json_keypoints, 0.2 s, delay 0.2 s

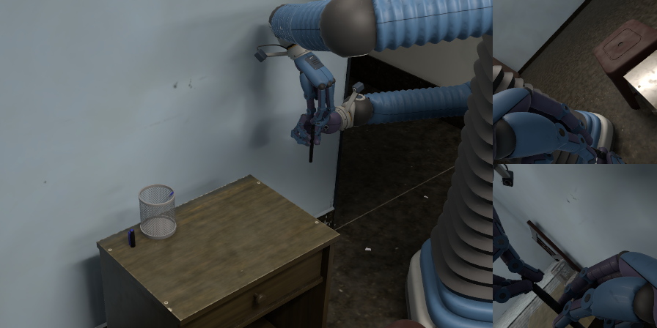R 589 -10 583, 9 100 1, 100 -9 0, 6, tips 14 32 144, 23 52 143, 6 53 142, -10 36 58. L 596 -9 650, -3 2 -100, 78 -62 -4, 1, tips 16 -36 144, 23 -53 143, 6 -52 142, -8 -32 71. Camera 628 1658 1560, 6 -84 -54, -100 -9 2
{"right": {"points": [578.4, -129.5, 582.2, 575.8, -8.9, 583.3, 601.5, -11.1, 583.3], "thumb": [14.4, 31.7, 143.9], "index": [23.3, 52.5, 142.9], "middle": [6.2, 52.6, 142.1], "ring": [-9.6, 35.8, 57.9]}, "left": {"points": [599.6, -11.7, 770.1, 604.4, -15.6, 649.8, 587.8, -2.4, 650.6], "thumb": [16.1, -36.1, 143.8], "index": [22.7, -52.9, 142.9], "middle": [6.0, -51.9, 142.0], "ring": [-8.3, -31.8, 70.8]}}

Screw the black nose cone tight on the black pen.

{"right": {"points": [578.4, -129.5, 582.6, 578.7, -9.1, 583.5, 598.7, -10.8, 583.6], "thumb": [15.7, 46.8, 142.6], "index": [22.0, 43.4, 139.2], "middle": [5.7, 44.8, 138.1], "ring": [-9.6, 35.9, 57.9]}, "left": {"points": [597.2, -14.5, 770.8, 598.0, -20.3, 650.5, 590.5, -1.5, 651.2], "thumb": [15.9, -38.2, 143.7], "index": [22.9, -50.9, 141.6], "middle": [6.1, -50.8, 141.5], "ring": [-8.3, -31.8, 71.2]}}
